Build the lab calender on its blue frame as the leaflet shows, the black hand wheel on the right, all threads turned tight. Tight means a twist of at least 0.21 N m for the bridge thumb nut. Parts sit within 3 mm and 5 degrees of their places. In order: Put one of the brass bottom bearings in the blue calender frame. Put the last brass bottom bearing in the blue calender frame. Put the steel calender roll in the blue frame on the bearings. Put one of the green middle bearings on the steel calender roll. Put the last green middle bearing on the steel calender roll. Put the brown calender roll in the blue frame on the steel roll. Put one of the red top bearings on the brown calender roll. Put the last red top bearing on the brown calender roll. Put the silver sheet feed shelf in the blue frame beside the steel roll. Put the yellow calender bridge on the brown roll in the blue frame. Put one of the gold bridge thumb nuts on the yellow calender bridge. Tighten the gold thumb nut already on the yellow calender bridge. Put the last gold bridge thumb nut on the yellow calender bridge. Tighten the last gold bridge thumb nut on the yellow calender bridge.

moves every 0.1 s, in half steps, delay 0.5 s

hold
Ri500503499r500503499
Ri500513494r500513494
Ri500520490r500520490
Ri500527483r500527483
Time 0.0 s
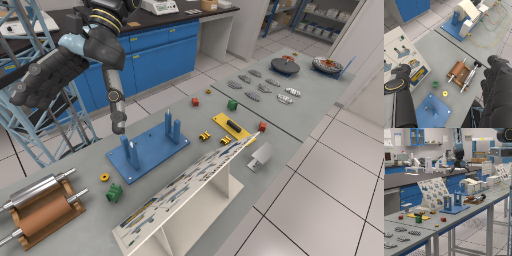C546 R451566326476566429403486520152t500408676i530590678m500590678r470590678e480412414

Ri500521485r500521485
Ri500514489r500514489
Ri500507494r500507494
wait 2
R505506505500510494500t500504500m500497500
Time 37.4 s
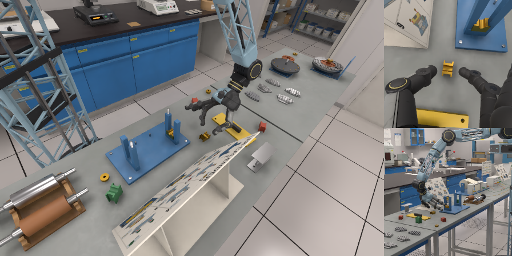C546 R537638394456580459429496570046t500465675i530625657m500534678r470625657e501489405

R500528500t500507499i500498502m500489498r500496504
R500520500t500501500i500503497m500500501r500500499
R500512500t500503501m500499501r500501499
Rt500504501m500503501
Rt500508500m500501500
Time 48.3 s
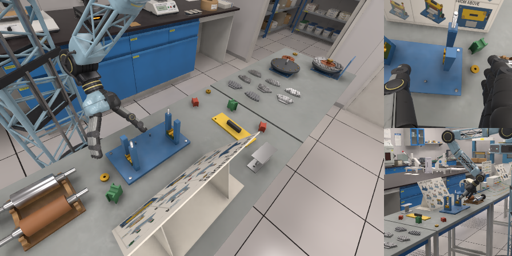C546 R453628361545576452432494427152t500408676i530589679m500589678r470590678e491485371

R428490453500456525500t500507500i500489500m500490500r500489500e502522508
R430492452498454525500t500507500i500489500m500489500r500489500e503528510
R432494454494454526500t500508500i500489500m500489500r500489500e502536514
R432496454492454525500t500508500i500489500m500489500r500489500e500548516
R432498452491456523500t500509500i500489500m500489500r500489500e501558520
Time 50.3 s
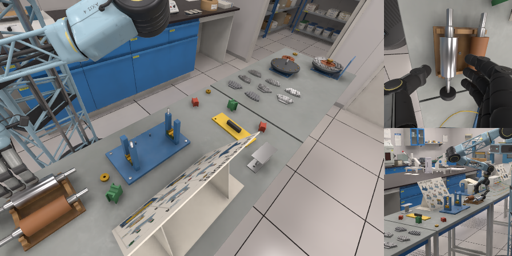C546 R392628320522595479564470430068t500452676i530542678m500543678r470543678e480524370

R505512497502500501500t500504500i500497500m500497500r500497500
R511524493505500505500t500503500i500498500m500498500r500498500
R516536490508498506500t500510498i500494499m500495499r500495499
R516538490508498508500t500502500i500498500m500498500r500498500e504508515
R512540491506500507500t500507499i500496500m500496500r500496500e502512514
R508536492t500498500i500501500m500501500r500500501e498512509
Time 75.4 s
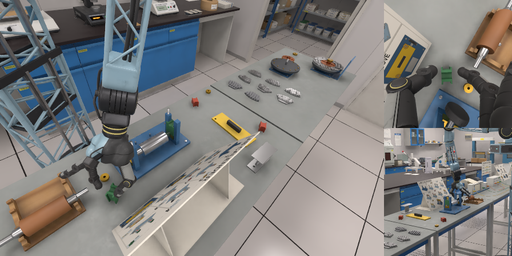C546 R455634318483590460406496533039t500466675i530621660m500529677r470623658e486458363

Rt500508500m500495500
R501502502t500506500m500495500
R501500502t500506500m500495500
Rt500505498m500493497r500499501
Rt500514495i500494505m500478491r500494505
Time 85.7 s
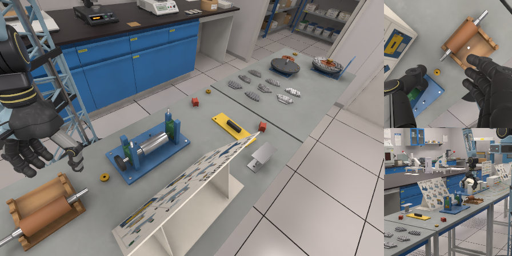C546 R424610321508598480402511514079t500444676i530546678m500547678r470546678e432428322

R482548470505536486500t500506500i500498500m500498500r500498500
R488540478501528489500t500501500i500501500m500501500r500501500
R495530487500518494500t500501500i500501500m500500499r500501500
R500520494499510498500t500501500m500501500
hold
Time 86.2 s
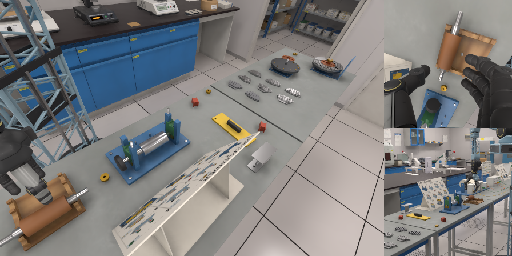C546 R415620308512598485419519556070t500450676i530543678m500543678r470543678e401436307

hold
hold
hold
R504514499t500502500i500498500m500498500r500498500e499514496
R508526498501498498500t500501500i500499500m500499500r500499500e505528495
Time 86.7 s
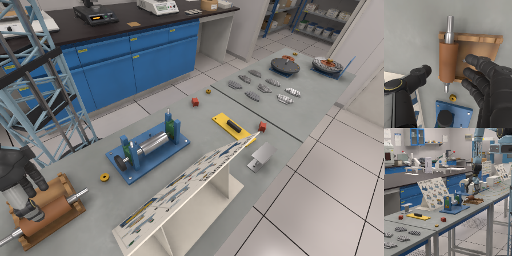C546 R413629304515598484432522570067t500453676i530544678m500543678r470544678e387447302

R509538496t500507499i500496499m500497499r500497499e506536492
R509540496t500501500i500498500m500498500r500499500e504540493
R509540496t500502500r500499500
R507536496t500508499i500495500m500495500r500495500
R505530495t500501500i500499500m500499500r500499500
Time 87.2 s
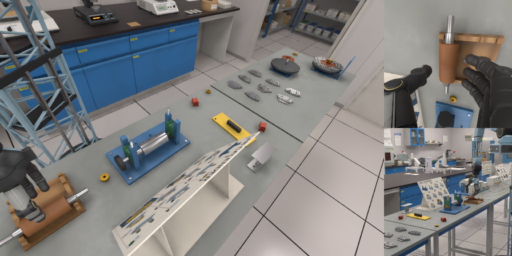C546 R413630304515598484432522570066t500454676i530543678m500543678r470543678e387448302

R503526497t500504500i500497500m500497500r500498500
R501518498t500511498i500493499m500493499r500494499
R501510498t500503500i500497500m500497500r500497500
Rt500504500i500495500m500495500r500495500
Rt500498501i500501500m500501500r500496500
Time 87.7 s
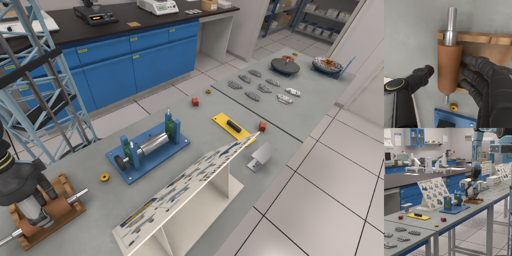C546 R415640302516597484432522570056t500460675i530539678m500539678r470540678e388458300

Rt500498501r500496501
Rt500503500i500498500m500498500r500499500
Rt500514497i500492499m500492499r500494499
Rt500523493i500487497m500487497r500489497
R501498502t500525492i500486497m500487497r500487497
R501486502t500525491i500485496m500485496r500485496
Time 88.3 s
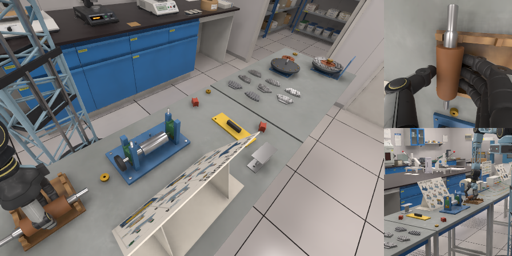C546 R416643302516597484432522570048t500464675i530535678m500535678r470534678e389462300

R503472503t500525492m500485497
R506454507
R512442513498500499500
R524426527497500497500e512434513
R535420539497500495500e521432517
R548418550495500495500e532434521
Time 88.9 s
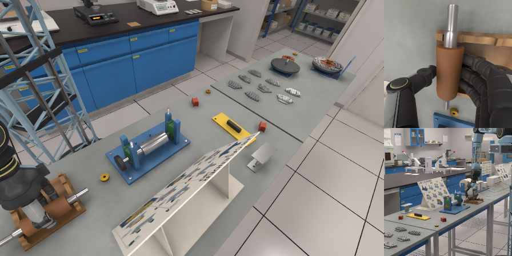C546 R416643302516597484432522570043t500467675i530534678m500533678r470533678e389461300

R557422560495500495500e535442522
R562424564494500493500e541448524
R565428568494500493500
R568434571494500493500
R570438573494498493500
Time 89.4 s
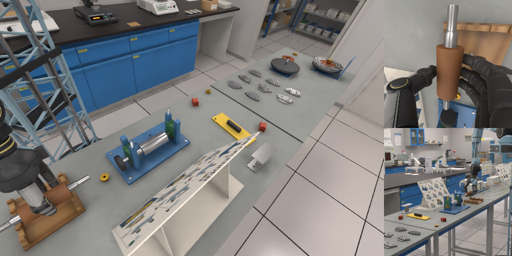C546 R420628307518597482432525569043t500467675i530534678m500533678r470533678e391448302

R571444575494498493500
R571448577494500491500e565482529
R574456580494500491500
R577464581494500493500
R579472581494500493500
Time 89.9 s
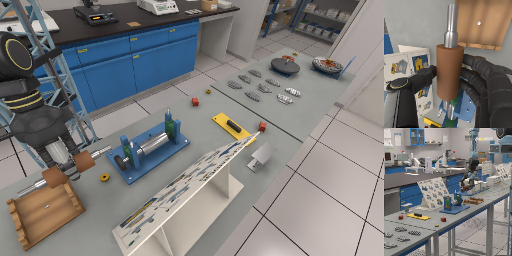C546 R436610323523595477434532568043t500467675i530534678m500533678r470533678e403434308

R579482583494500493500
R577498581494500493500e593538534
R572512578494498493500e596554535
R563528568494498493500e584570528
R551540555494500493500e572578523
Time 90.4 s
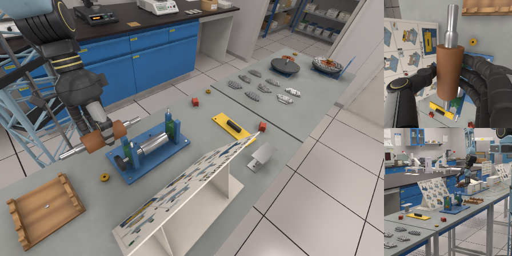C546 R455598342528592471436540565043t500467675i530534678m500533678r470533678e420430315

R534548537e549578512
R521550526497500497500e518582491
R509542512e487574472
R502534506e484558477
R498522501
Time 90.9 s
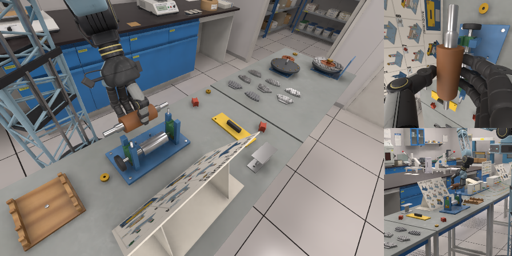C546 R474600362533588466438547563043t500467675i530534678m500533678r470533678e444441323

R499512502
R500502500
hold
hold
hold
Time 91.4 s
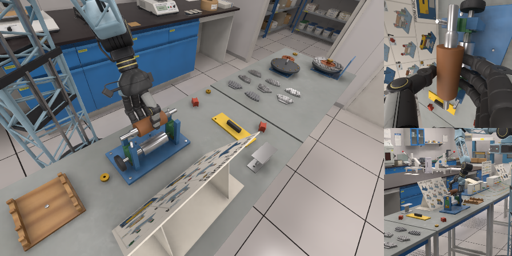C546 R479612367535586464439550562043t500467675i530534678m500534678r470533678e449460322

R501510502
R502524501500498500500
R502536501
R502538499
R499534502
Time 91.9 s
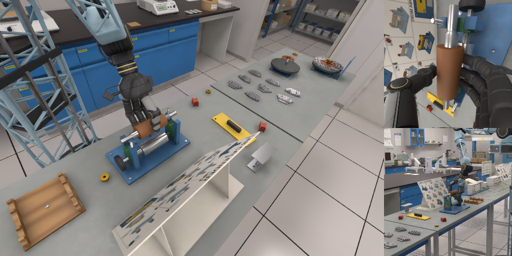C546 R480614367535586464439550562043t500467675i530534678m500534678r470533678e449463321

R498526501t500518495i500488498m500488497r500489498
R498514501t500506498i500496499m500496499r500496499
R498506501t500499500i500500499m500501500r500501500
Ri500501500
Ri500501500m500501500r500501500
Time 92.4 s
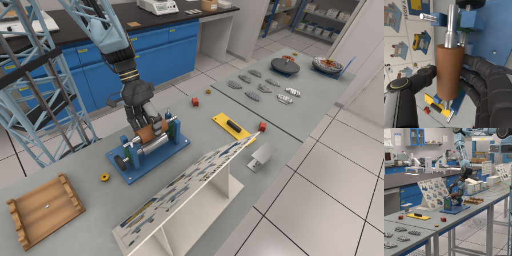C546 R480621367536586465439550561043t500467675i530534678m500534678r470533678e449470321

Rt500500499i500501500m500501500r500501500
Rt500498500i500503500m500503500r500503500
Rt500493500i500505500m500505500r500505500
Rt500492500
Rt500494500i500502500
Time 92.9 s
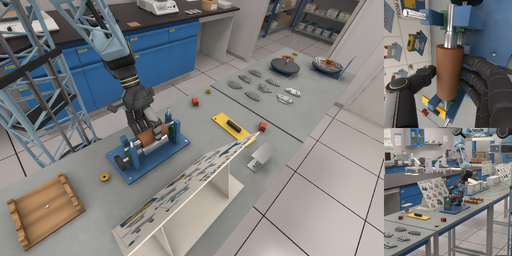C546 R480625367536586464439550561047t500465676i530535678m500535678r470535678e450474321

Rt500498500
R497490503
R490476511
R486464516e500474500
R482458519e503468503
R484458519e501470502
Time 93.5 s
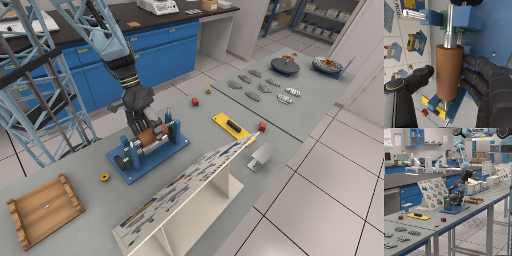C546 R480625367536586465439550561059t500458675i530540678m500540678r470540678e449474321

R488464516e501474502
R489472513e501482502
R492482510e502486501
R497490505e500494500
Re500498500
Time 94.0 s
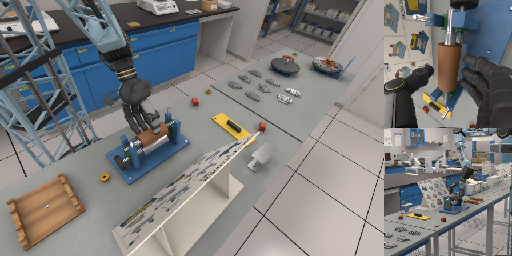C546 R477619370536587465439550561059t500457675i530540678m500540678r470540678e449469321

hold
hold
hold
Rt500495502i500509502m500505501r500509502
Rt500483505i500527503m500520504r500535502
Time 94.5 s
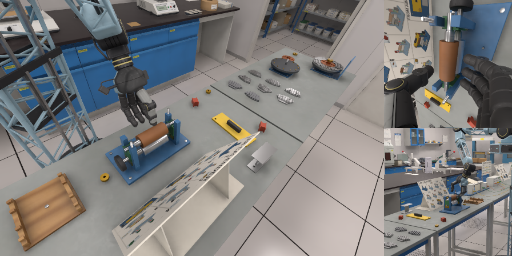C546 R475613373536586465439550561059t500457675i530540678m500540678r470540678e449465322

Rt500465505i500555496m500537503r500563492
Rt500457499i500568482m500540499r500560486
Ri500548483m500530496r500547479
Rt500483496i500530482m500516496r500523486
Rt500490497i500514489r500514489
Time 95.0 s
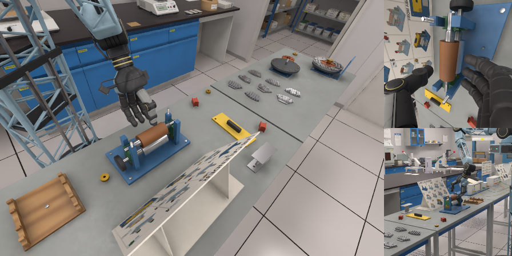C546 R475613373536586465439550561065t500455676i530545679m500543679r470545680e449465322

Rt500495498
Rt500498499m500499500
R505490513501498502500t500504500m500496500
R511480528500494506500t500507500m500492500
R520472546498490509500t500509499m500491499
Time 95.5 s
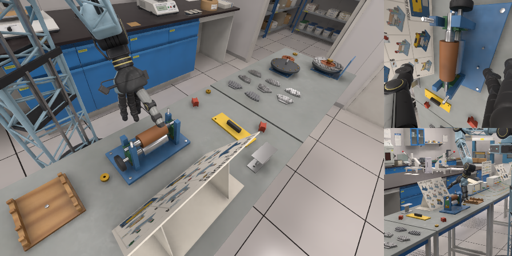C546 R475613373536586465439550561152t500411678i530619662m500589679r470619662e449465322

R527472557497488513500t500510499m500490499
R534472568498484517500t500509499m500490499e570456571
R540474574497480519500t500508500m500490500
R543478580495478520500t500506500m500490500
R546484581493478520500t500506500m500489501
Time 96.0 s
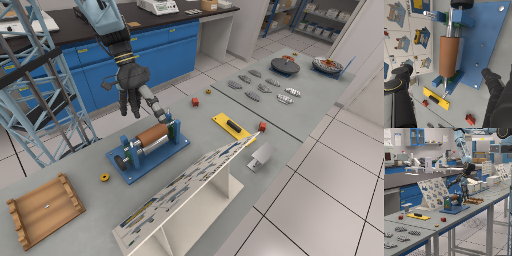C546 R476610376534587465436549559146t500414677i530624657m500583679r470624657e452463323

R548490581493480520500t500507499m500489500
R548496583493480520500t500508499m500489500
R548502583492478518500t500508500m500489500
R548506583490478519500t500508500m500489500
R548510581489478519500t500509500m500488500
